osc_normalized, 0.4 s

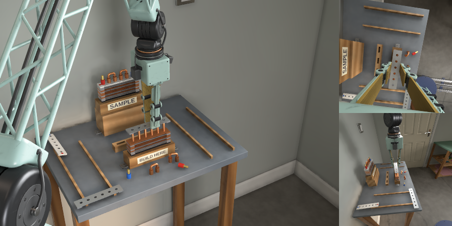R 554 -558 960, 0 0 -100, -100 0 0, 31. Base. Camera -597 18 1795, 74 -41 -53, -49 -87 -1

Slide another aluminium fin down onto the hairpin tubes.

[0.003, -0.002, -0.174, -0.024, 0.005, 0.000, 0.75, 0.000, 0.000, 0.000]
